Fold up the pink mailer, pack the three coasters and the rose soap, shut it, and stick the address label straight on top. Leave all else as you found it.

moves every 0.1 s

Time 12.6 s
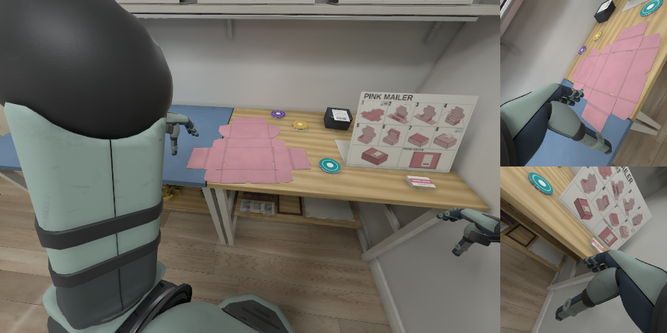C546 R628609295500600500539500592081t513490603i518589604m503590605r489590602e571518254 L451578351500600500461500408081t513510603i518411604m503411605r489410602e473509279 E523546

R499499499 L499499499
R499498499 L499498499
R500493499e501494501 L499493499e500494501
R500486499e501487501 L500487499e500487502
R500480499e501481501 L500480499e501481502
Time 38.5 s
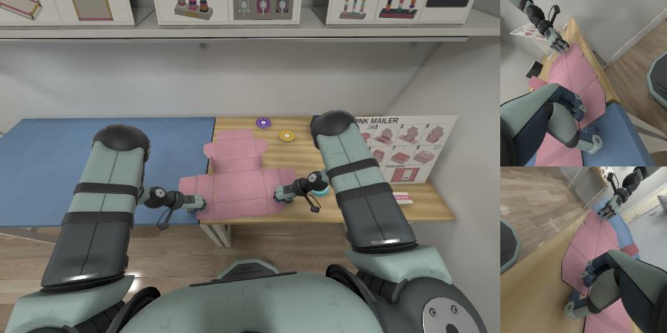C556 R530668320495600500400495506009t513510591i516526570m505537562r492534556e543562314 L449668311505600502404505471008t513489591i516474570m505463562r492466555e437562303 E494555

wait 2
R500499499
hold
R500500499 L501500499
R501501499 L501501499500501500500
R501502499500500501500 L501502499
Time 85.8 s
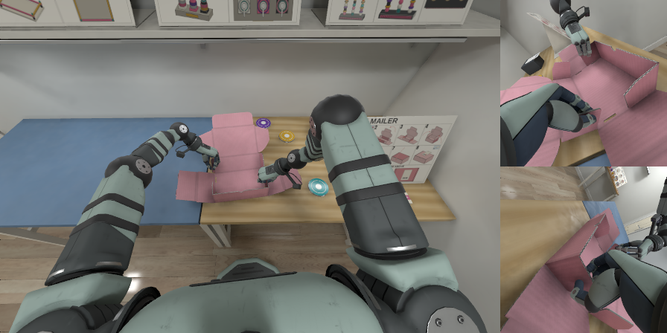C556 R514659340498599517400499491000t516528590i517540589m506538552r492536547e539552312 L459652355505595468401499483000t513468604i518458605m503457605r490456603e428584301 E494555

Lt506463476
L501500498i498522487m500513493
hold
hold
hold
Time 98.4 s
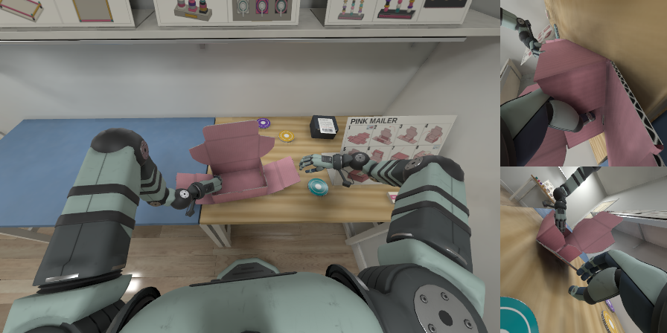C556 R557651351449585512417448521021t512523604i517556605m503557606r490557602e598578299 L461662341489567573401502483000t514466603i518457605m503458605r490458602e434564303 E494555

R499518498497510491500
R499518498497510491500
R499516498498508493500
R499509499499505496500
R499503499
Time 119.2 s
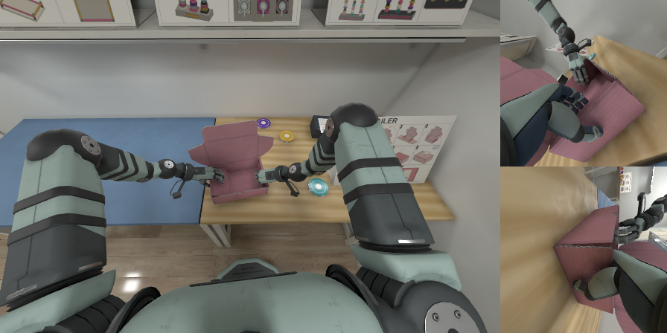C555 R513663347490585551401498485003t512533603i520548604m504550604r490551601e550558315 L464655336526596506406527477045t512490605i518432605m503431605r489432602e418558298 E494555

L505511502495500520500
L504510501495500518500m500502501
L502506501497499512500t501498500
L501502500m501502500
L500501500500500501500
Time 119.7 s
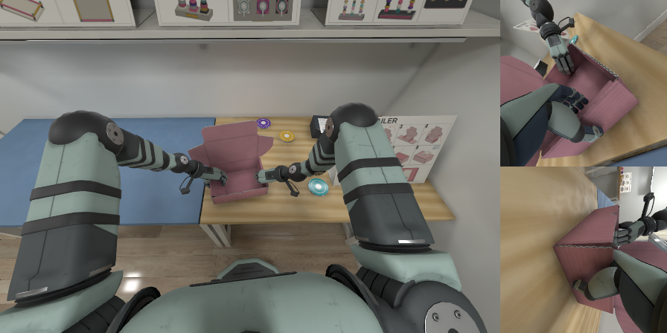C555 R513663346490585551401498485003t513533603i520548604m504550604r490551601e550558315 L464658336501600500403501475045t513490605i518432605m503432606r489432602e430552300 E494555

hold
L501501499501500501500t500499500i500502500r500502500
L501502498506500505500i500505500r500506500
L501504497511500509500i500501500
L500505498513499511500t500492499i500503500m500502499
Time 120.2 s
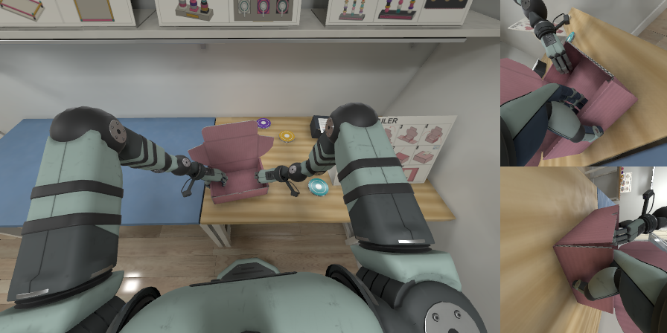C555 R513663346490585551401498485003t513533603i520548604m504550604r490551601e550558315 L464659336495600509403497476043t513490605i518434605m504433606r489436603e434549300 E494555

L499505499514499511500t500491499i500503500m500503499
L498504500515499510500r500502500
L499503500515499509500t500493500i500505500m500503500r500502500
L499502501514499506500t500493499i499506499m500503500r500503500
L500501501513499504500t500492499i499508499m500503500
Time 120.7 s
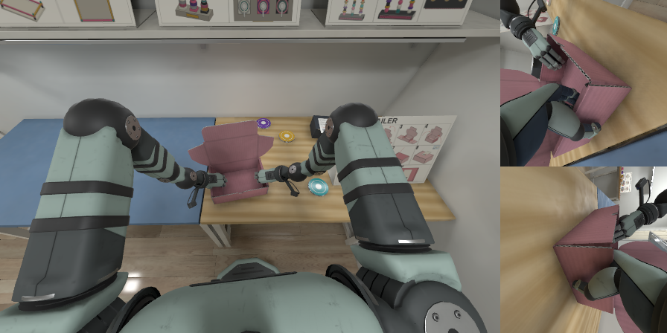C555 R513663347490585551401498485003t513533603i520548604m504550604r490551601e550558315 L462661336479592533405488472034t513483604i518437605m504437605r489440603e442546300 E494555

L500501501510500502500t500492499m500503500r500503500
L500501501506500501500t500491499i500507499m500503500
L500502500t500490498i500506499
L500502500502500499500i500506499m500502500
L500502500502503495500
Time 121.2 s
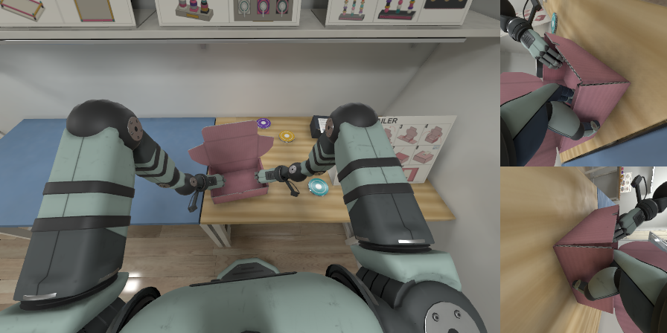C555 R513663347490585551401498485003t513533603i520548604m504550604r490551601e550558315 L462660336477588542405489470027t513480604i518440605m504441605r490443602e442547300 E494555

L499502499503506490500i500506499
L497502499504507487500t500490498
L496501499504508485500t500487497i500509498m500504499r500503500
L496499499504508485500t501487497i500509498
L497499499503507487500t501487497i500511497m500505499r500503500
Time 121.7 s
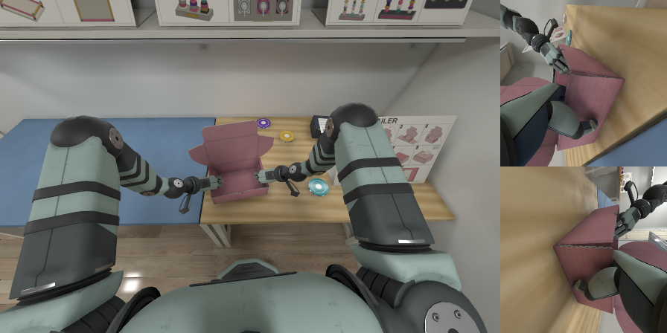C555 R513663346490585551401498485003t512533603i520548604m504550604r490551601e550558315 L461660336501588548402511481021t513476603i518442605m504443604r490444603e427556300 E494555

L498499500502506490500t501487497i499513497m500505499r500503499
L498499500502505492500t501486496i499513496m500505498
Lt501485495i499514496m500506498r500505498
L500500500501500499500t501484495i500515495m500507498r500504499
L501501500501497505500t501483495i500516495
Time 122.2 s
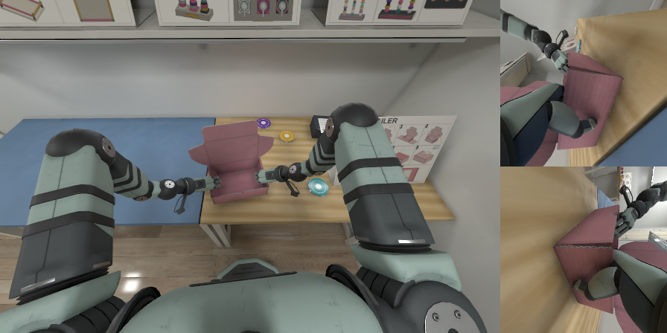C555 R513663346490585551401498485003t513533603i520548604m504550604r490551601e550558315 L460660336513585550403522488018t513474603i518443605m504444605r489446602e421561299 E494555

L502503500501494511500t502482494
L502506500501492515500
L501509500501492515500t502479492i499517494m500507497r501504499
L500509500500495510500
R503509500 Lt503476491
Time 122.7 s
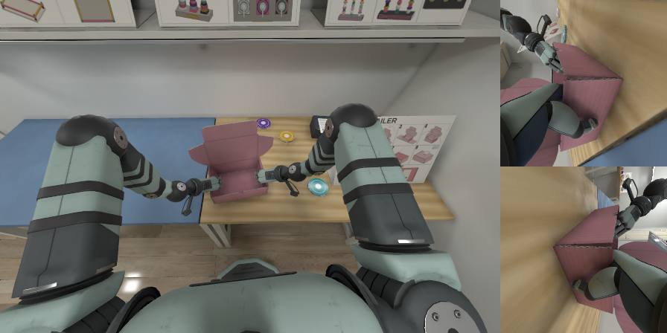C555 R513664347490585551401498485003t513533603i520548604m504550604r490551602e549558315 L460661337491584553403503477018t512476604i518445604m503446604r490448602e430554302 E494555

R502510500 L497508500499499502500t503474489r500503499
hold
Lt503472488i499517494m500506498
Lt503478492i499513496m500505499
R503509500 L498504501497499501500t501492498i500505499m500502500r500501500
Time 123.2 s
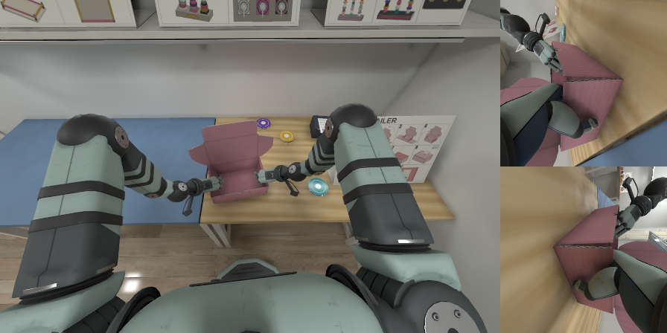C555 R513664347490585551401498485003t512533603i520548604m504550604r490551602e549558316 L461661337490584553403503476018t512476604i518445604m503446604r489448602e431554302 E494555

L500501501494498502500t500501500i501500500m500499500r500499500e504491498
L502500502493497505500i501499500
L503501502493495508500i500499500m500499500r500499500
L504501502495495508500t500500499i500499500m500499500r500498500
R503508499 L503500502497497506500t500501500i500499500m500498500r500498500
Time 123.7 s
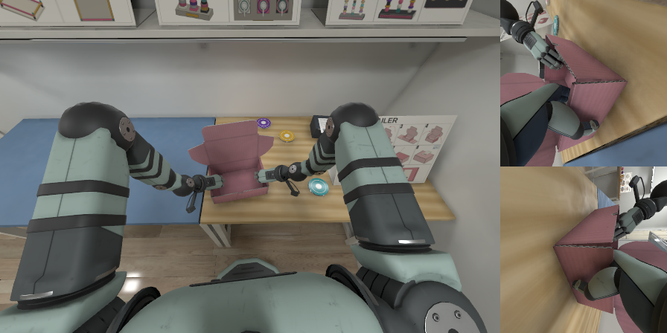C555 R513663347490585551401498485003t513533603i520548604m504550604r490551602e550557315 L461660337479588543405491471024t512479604i518442604m503444604r489446602e438548300 E494555

L502500501499498503500i500499500r500498500
L502501501m500498500
Lt500499500m500499500
hold
Lt500498499m500501500
Lt501500501i499497501m500499502r500502500
Lm500502502r500505500
R502509500 L503501500t500501501m500506501
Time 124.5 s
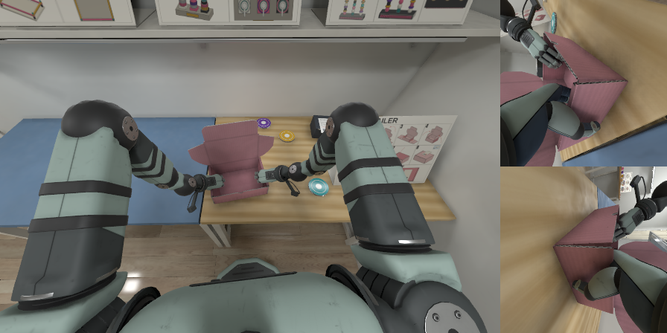C555 R513663347491585551401498485003t513533603i520548604m504550604r490551602e550557315 L461660336477588542405490470029t512482605i517439605m503442606r489446602e440547300 E494555

Lm500505500r501500500
Lt501490498i500505499m500502499r501500500
Lt501489498m500500499
Lr500501499
Lt501495499m501503499r500502499
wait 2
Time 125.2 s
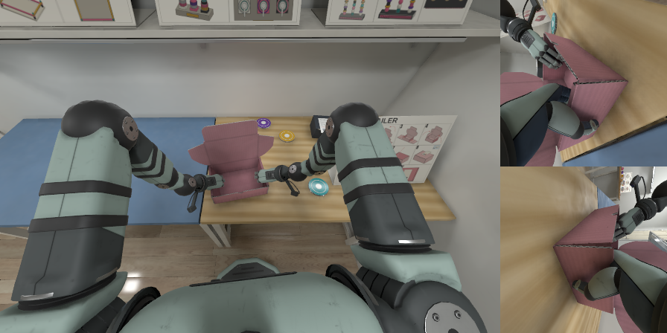C555 R513663347490585551401498485003t513533603i520548604m504550604r490551602e550557315 L461660337477588543405490470023t513478604i517442605m504443605r490446602e440547300 E494555

L503501500500500499500m500503499
L502501500501503495500
L500501500502505491500t501494499
L499501499503507488500t501492499i500502500
L497500498503508486500t501490498i500503500m500503499
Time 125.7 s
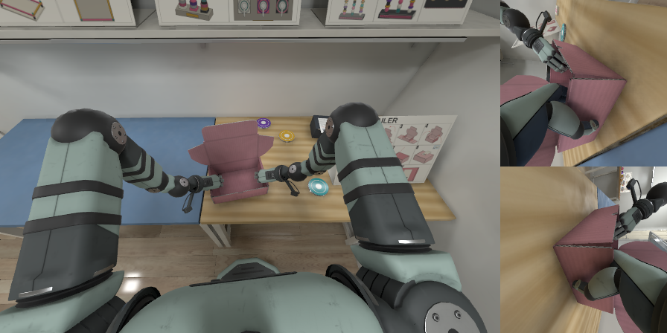C555 R513663347490585551401498485003t513533603i520548604m504550604r490551602e550557315 L461660336492588546403503477021t512478604i517443605m503445605r490447602e432551300 E494555

L497499499503508486500t501489498i500504499
L497499499503507487500t502489498i500505499m500504499r500502500
L497499499503505489500t502488497i500506498m500505498
L498500499502504492500t501488497i500507498m500506498r500503499
L499500500t501487497i500508498m500507498r500505498
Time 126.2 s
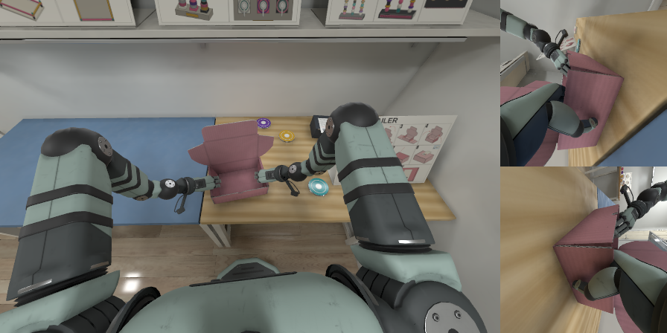C555 R513663347490585551401498485003t512533603i520548604m504550604r490551602e550557315 L460660336513586550403522488018t513475604i518443605m503445605r490446603e420560299 E494555

L500500500501500499500t501487496i500509498
L501501500501497505500t502486495i500510497m500508497
L502503500501494511500t502485495
R503509499 L502506500501492515500
L501509500501491515500t502483494i499510497
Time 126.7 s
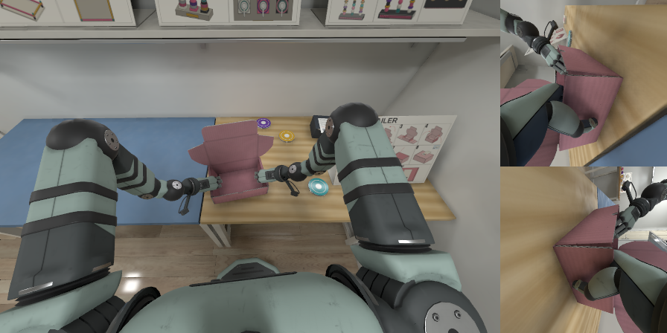C555 R513663347490585551401498485003t512533603i520548604m504550604r490551602e550558315 L460660336499586552402510481017t513475604i518445604m503446605r489447602e426556300 E494555

L499509500501494510500t502481493i499510497
L498508500t503479493m501507498
Lt503478492i500510497
Lt503476491i500511497
L497507500498500501500t503481494i500508498m501505498
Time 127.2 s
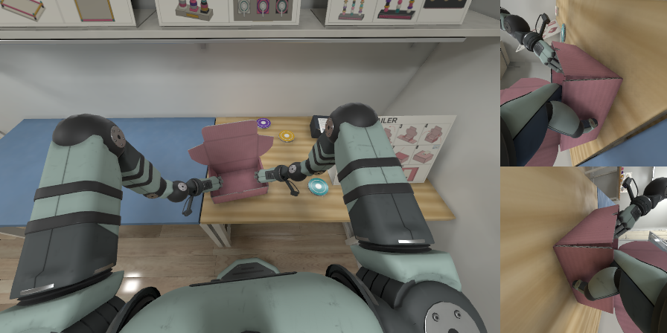C555 R513663347490585551401498485003t512533603i520548604m504550604r490551602e550558315 L461660337490584553403503477017t512475604i517445604m503446604r489448601e430554301 E494555

L498504501496499501500t501494499i500503500m500502500r500501500
L500500501494498502500t500501500i500499500m499500500r500499500
L502500502493496505500m500499500
L504501503493495508500t500501500i500499500m500499500r500499500
L504500502496496508500i500499500m500499500r500498500
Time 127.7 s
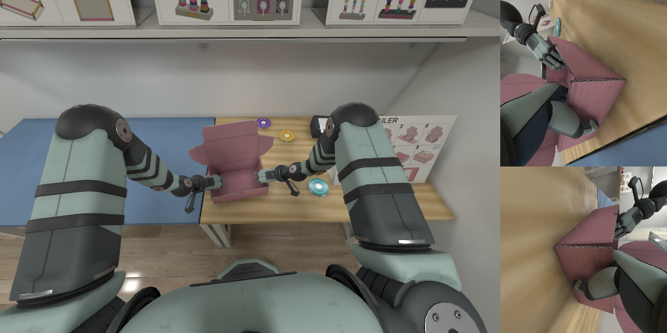C555 R513663347490585551401498485003t512533603i520548604m504550604r490551602e550557315 L461660336481588544404493472022t512479604i517444604m503445604r489447602e436549300 E494555

L503500501498497506500t500501499i500498500m500498500r500497500
R502508499 Li500498500m500498500r500498500
Lm500498500
hold
hold
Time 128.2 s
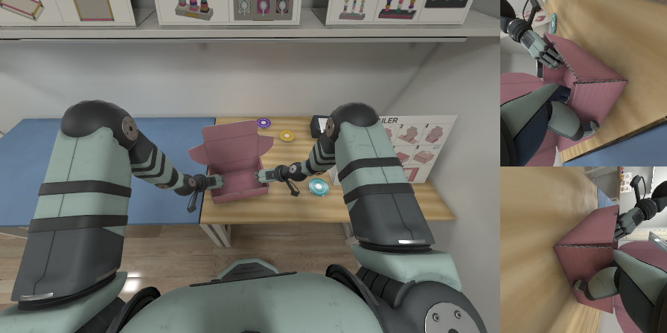C555 R513663347490585551401498485003t512533603i520548604m504550604r490551602e550557315 L461660336477588543405490470026t512480604i517441604m503442604r489445602e440547300 E494555

hold
Lt501502501i501496501m501500501r500501501
L502501500m501504501r500504501
Lt501500501i501498501m501499501r500499500
Lt501492499i500503500m500500499
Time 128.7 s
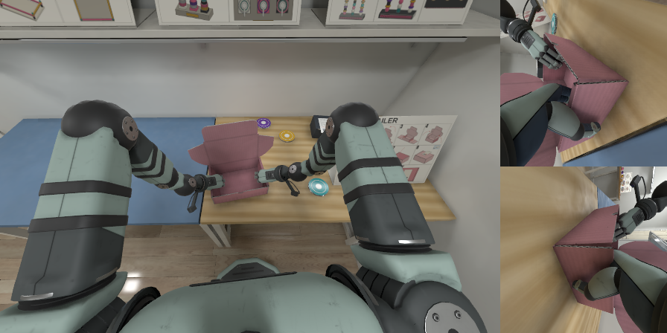C555 R513663347490585551401498485003t512533603i520548604m504550604r490551602e550557315 L462660336477588543405490471030t512482604i518438605m504443606r489446602e440547300 E494555

Lt501491499
R502509499 Lr501500500
Lt500496499m500502500
Li500502500
L502501500500500500500
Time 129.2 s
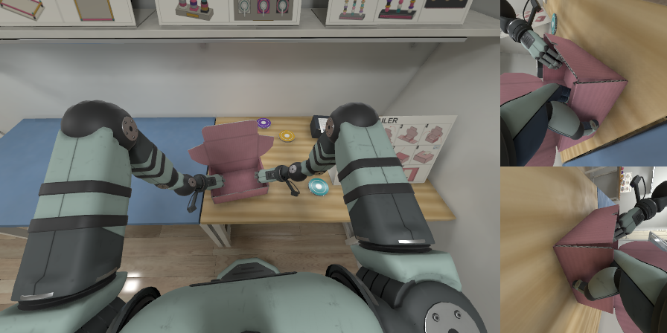C555 R513663347490585551401498485003t512533603i520548604m504550604r490551602e550557315 L461660336477588543405490471025t512478604i518440605m503442605r490445602e440547300 E494555

L501501500501502495500
L500501500502505491500
L498500499503507488500t500495499
L497500498503508486500t501492499i500503499m500503499r500501500
L496500499503507486500t501491498i500504499
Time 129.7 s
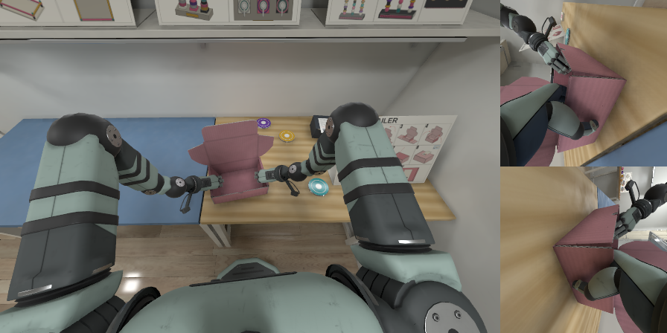C555 R513663347490585551401498485003t512533603i520548604m504550604r490551602e550557315 L461660336498588547402509480023t512477604i518441605m503443605r490445602e429553300 E494555

L496499499504507487500t501490498i500505499m500504499
L497499499503506490500t501490498i500505499m500504499r500501500
L498499499502504493500t501490498i500505499m500504499r500502500
L499499500501502496500t501490498i500507499m500505499
L500500500501500499500t501489497i500508498m500506498r500503499
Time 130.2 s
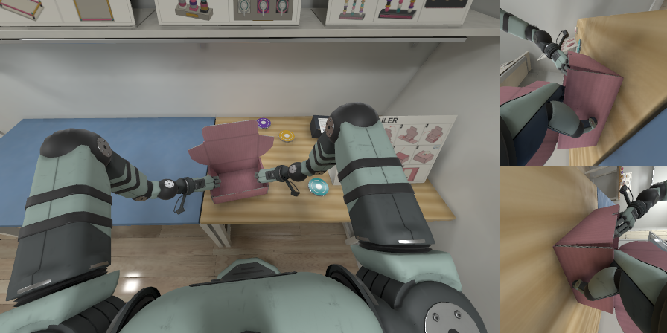C555 R513663347490585551401498485003t512533603i520548604m504550604r490551602e550557315 L460659336513585550403522488018t513474603i518442605m503444605r490445603e420560299 E494555

L501502500501497506500t501488497i500509498m500507498r500504499
L502504500501494512500t501486496i499510497m500508497
L502506500501492515500t501485495r500504499
L501509500501492514500t501483494i499510497m501508497
L500509500500494509500t502482494i500510498m501507498
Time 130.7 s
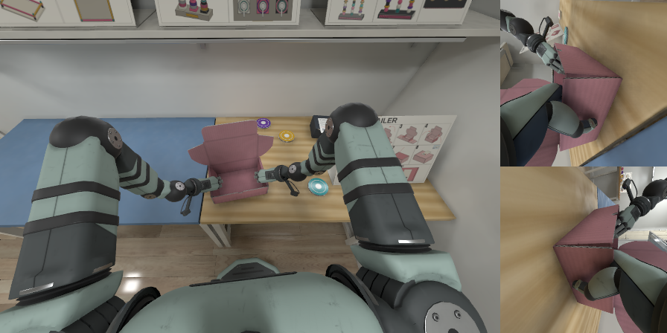C555 R513663347490585552401498485003t512533603i520548604m504550604r490551602e550558315 L460660336494585553402506479017t512475604i517444604m503446604r490447602e428555301 E494555

Lt503480493
L497508500499499502500t503478492
Lt503477491i500510497
Lt504476491i500511497m501507498r500503499
L497507500t503481494i500509498m500506499r500502499
L499504500495499501500t501494499i500503500m500502500r500501500
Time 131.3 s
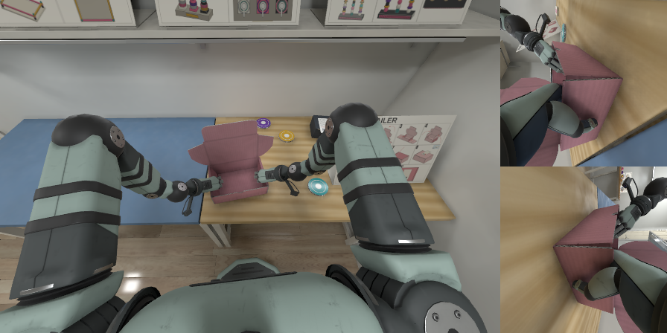C555 R513663347490585551401498485003t512533603i520548604m504550604r490551602e550558315 L460660337490584553403503476017t512475604i517445604m503446604r489448602e429554301 E494555

L500500501492499502500t500501500i500499500m500499500r500499500
L501500502488498503500
L502500502485497503500i500499500m500499500r500498500
L503501503483496503500t500500499i500499500m500499500
L503503503483497503500t500502499i500497500m500497500r500496500
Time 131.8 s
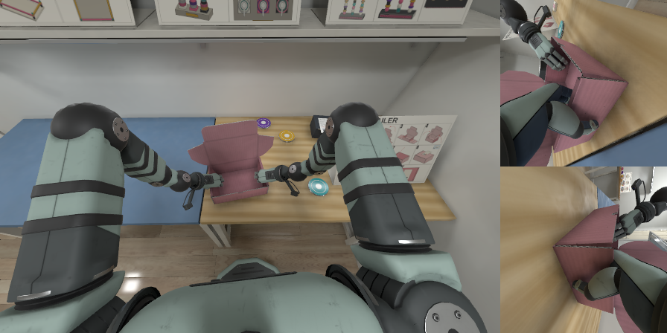C555 R513663347490585551401498485003t512533603i520548604m504550604r490551602e550557315 L461660336485593533404494473022t511478604i517443605m503444604r489446602e436548300 E494555

R503508499 L502504503483498502500t500507499i500492500m500493500r500492500
L501505502485499501500t501507500i500491500m500492500r500492500
L501505501489499500500t501506501i500492501m500492501r500494500
L501504500493500499500t501504501i500498501
Lt501501501i500501501m501497501
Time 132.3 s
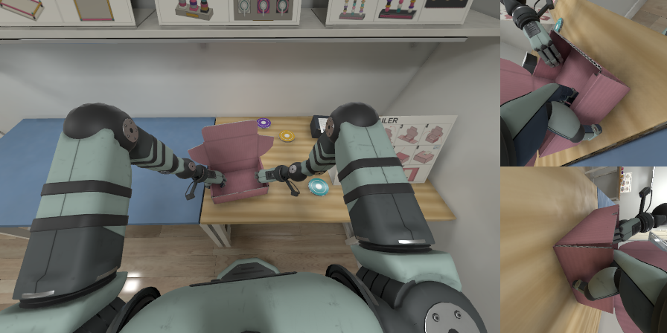C555 R513663347490585551401498485003t512533603i520548604m504550604r490551602e550557315 L462662336484598511404487474041t512487604i517433605m503434605r489437602e439549301 E494555

L500502501499500500500t500495500i500502500m501500500
R502509499 Lt500489499i500503500m500503500
Lt500490499r500501500
Lt500494499i500504499
Li500504499
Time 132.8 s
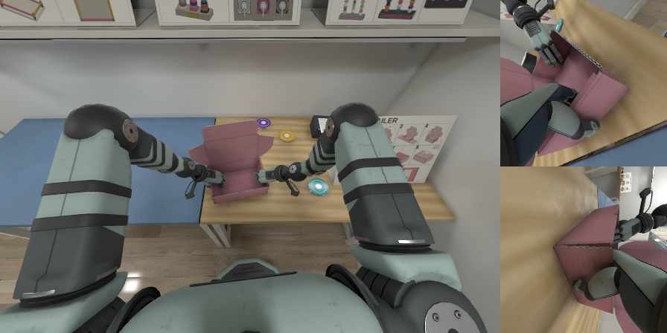C555 R513663347490585551401498485003t512533603i520548604m504550604r490551602e550557315 L462662336484598510404487474033t513480604i517435606m503435605r489437602e439549301 E494555

L501502501m500502499
Lt499499500m500501500
L500502501
L500502500501500499500t499498500
L499502500501501498500
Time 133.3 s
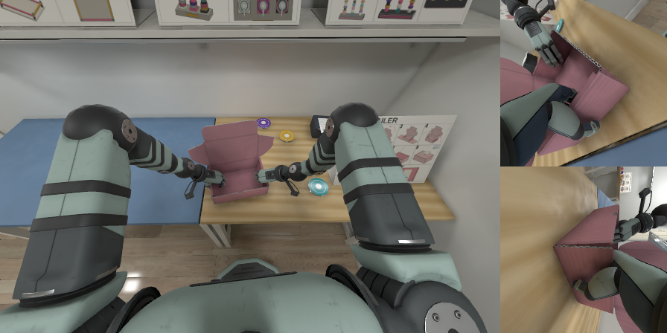C555 R513663347490585551401498485003t512533603i520548604m504550604r490551602e550558315 L461663336485598510404488474031t513480604i517437605m503436605r489437602e438549301 E494555

L499501500501501495500t500499500i500501500
L498500500502501493500
L497499499503501490500t500496500i500504500m500503500
L496499499503502489500m500503499
L496499499503502489500t501494499m500504499r500501500
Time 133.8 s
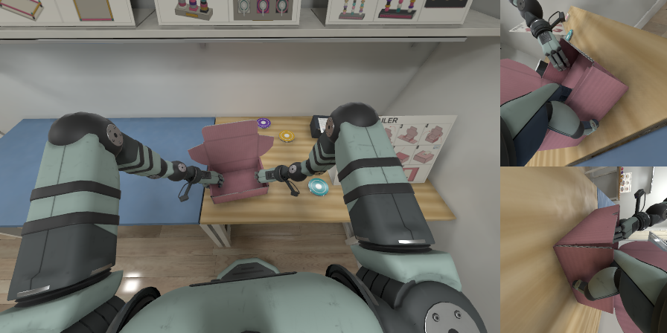C556 R513663346490585551401498485003t512533603i520548604m504550604r490551602e550557315 L461662336500599514403504476026t513477604i517438605m503438605r489437602e430553300 E494555

L496498499503502489500t501493498i500505499m500504499
L497498499503501489500t501493498i500505499m500504499
L498498499503501490500t500493498i500506499m500504499r500501500
L498498499502501493500t500493499i500507499m500505499
L499498499501501496500t500493499i500508499r500502500
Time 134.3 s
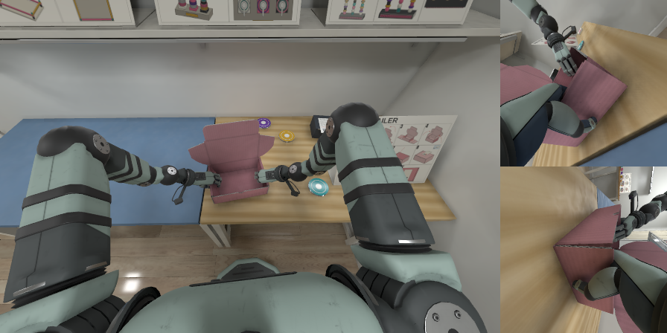C556 R513663346490585551401497485003t512533603i520548604m504550604r490551602e550557314 L460661336516597518404520479021t513473603i518439605m503439605r489438602e420559298 E494555

Lt501492498i500509498m500506499
Lt501490497i500510498m501507498
L500500500t501488496i500511497m501507498r500502500
Lt501487496m501507498
Lt501486495i499511497m500507498r500502500
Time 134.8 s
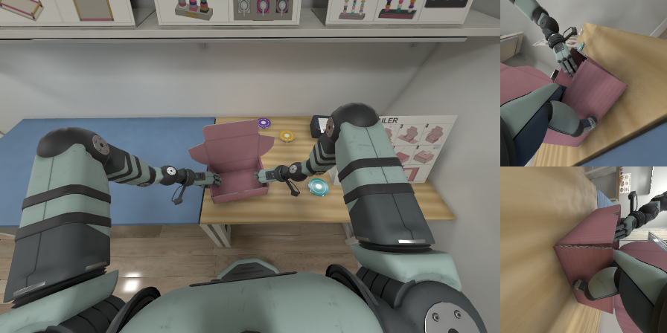C556 R513663346490585551401497485003t512533603i520548604m504550604r490551602e550558315 L460661336517597518404521479019t513473603i518441605m504441605r489440602e419559298 E494555

Lt501485495i499511497m500507498r500503499
Lt501484495i499512497m500508498
Lt501483494i500512497
Lt502482493i500513496m500508497
Lt502480492i500513496m500508497
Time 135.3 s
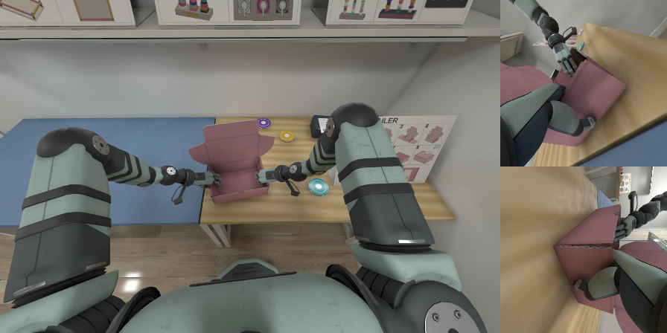C556 R513663346490585551401497485003t512533603i520548604m504550604r490551602e550558315 L460661336517597518404521479016t513471603i518443605m503443605r489442601e419559298 E494555

Li499514496m500509497
Lt502479491r500502500
Lt502478490i499514495
Lt503476489i499514495m500508497r500502500
R502509499 Lt503476489i500514495m500508497r500503500
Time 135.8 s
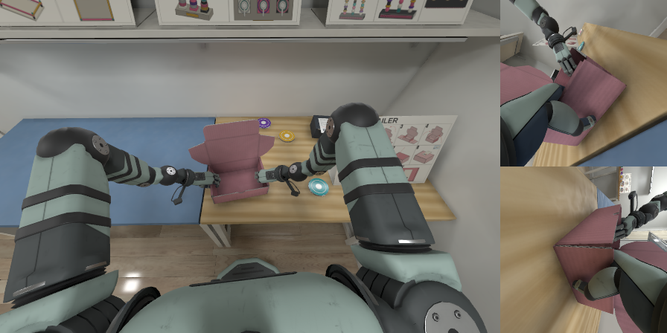C556 R513663347490585551401497485003t512533603i520548604m504550604r490551601e550558315 L460661336517597518404521479012t513470603i517446604m503445604r489444601e419559298 E494555

Lt503475488i500514495m501508497
Lt503475488i500515495m501509497r501503500
Lt503474487r501503499
Lt503473486i499514495m500508497r500504499
Lt504472485i499513495m500507498
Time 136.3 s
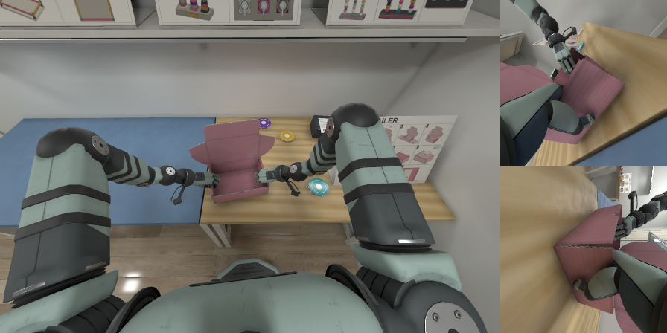C555 R513663347490585551401498485003t512533603i520548604m504550604r490551601e551558315 L459661336517597518404521479004t513467602i518451603m504450603r490447601e419559298 E494555

Lt504472485i499513495m500507498r500502500
Lt504471484i500514494m500507497r500502500
L504499501500500500500t503477489i500511496m500506498
L506499501500499504500t501492497i500504499m500502499r500501500
L508500501500499509500t500501500i499500500m500499500r500499500
L510501502501498512500i499499500
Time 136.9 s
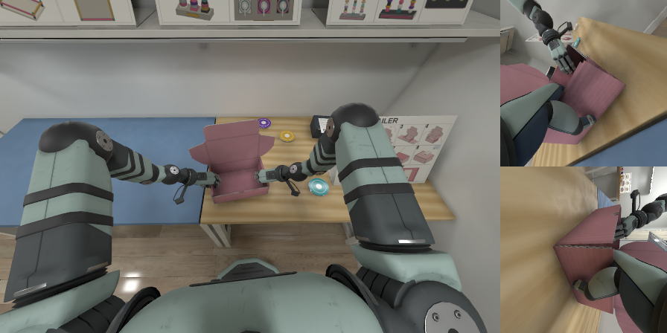C555 R514663347490585551401498485003t512533603i520548604m504550604r490551601e551558315 L460662336508598518403512478008t512471604i517451604m503450604r490448601e423557299 E494555

R502508499 L509503502501498514500t500499499i500498500m500498500r500498500
L507503501502498514500t500497499i500497500m500498500r500498500
L506502501502498512500t500497498i500496500m500496500r500496500
L505501501502498509500t500503499i500492501m500493501r500493500
L504501501502499505500t500507499i500490501m500492501r500492501
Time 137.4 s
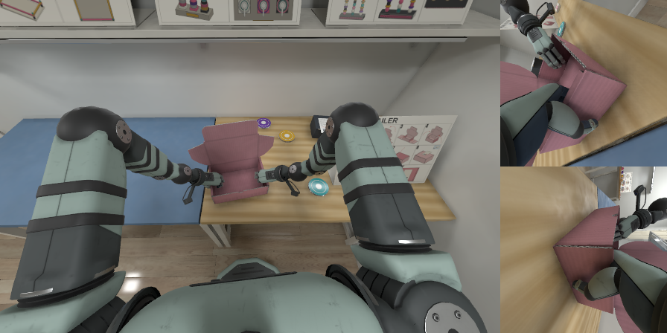C555 R513663347491585551401498485003t512533603i520548604m504550604r490551601e550557315 L461663336488597521404493474021t512477604i517445604m503444604r490442601e435550300 E494555

Lt501508500
Lt501507501i501496501m500496501
Lt501505501
hold
Lt500500501i500501500m500502500r500502500
Lt500499500i500505500m500505500r500505500
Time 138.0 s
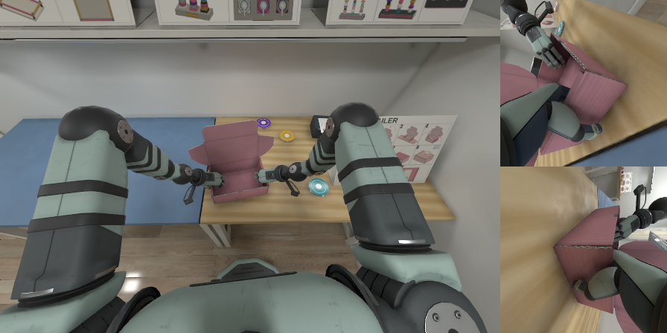C555 R513663347491585551401498485003t512533603i520548604m504550604r490551601e550557315 L462663336487597522404493474035t513486604i518439605m503439605r489438602e436550300 E494555

Li500505500m500505500r500505500
Li500505500m500505500r500505500
Li500506500m500505500r500505500
Li500505500m500505500r500505500
Li500506500m500505500r500505500
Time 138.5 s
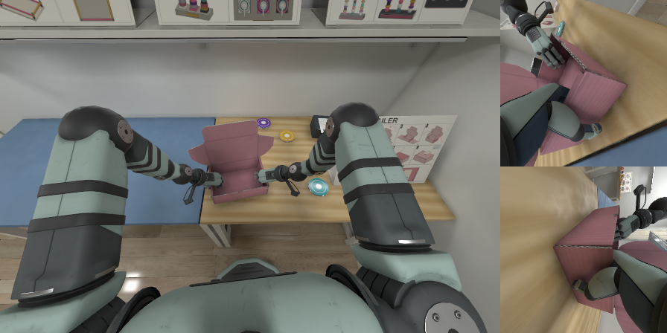C555 R513663347491585551401498485003t512533603i520548604m504550604r490551601e550557315 L462663336487597522404493474026t513485604i518447606m503447605r490446602e436550300 E494555

Li500506500m500506500r500505500
Li500506500m500506500r500505500
Li500506500m500506500r500505500
Li500506500m500506500r500506500
Lt500493500i500503499m500501499r500507500
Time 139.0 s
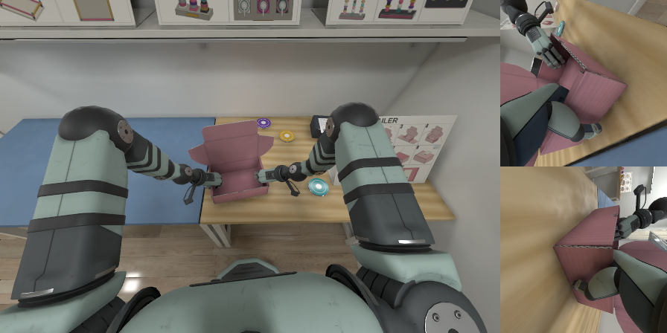C555 R513663347491585551401498485003t512533603i520548604m504550604r490551601e550557315 L462663336487597522404493474018t513485604i518455606m503455606r489453602e436550300 E494555

Lt501480496i499509495m501503497
Lt503466488i498516490m501506495
Lt505462481i498520486m501510494r501507496
L502500500t504467483r502509495
Lt504465482i497522488m500511495
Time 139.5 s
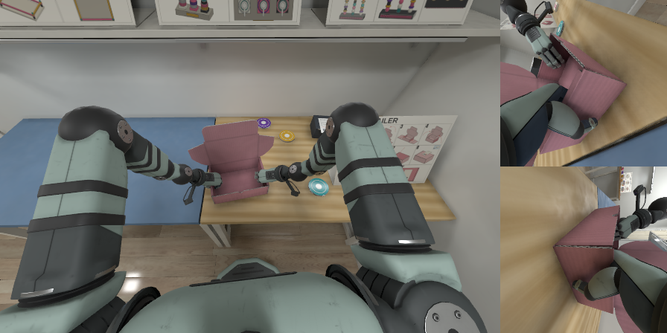C555 R513663347490585551401498485003t512533603i520548604m504550604r490551601e550557315 L461663336487597522404493474004t513475603i518459603m505458603r489458602e436550300 E494555

Lr502508496
Lt505465482r501507496
Rt504527485i497487494m500492497 Lt503471488i498516491m499508496r500505497
Rt501510496i499495498m500497499r500499500 L502500500500499501500t501490497i499505497m500502498r500502499
Rt500499500i501500500m500501500r500501500 Lt500500499i500499500m501499500r500499500
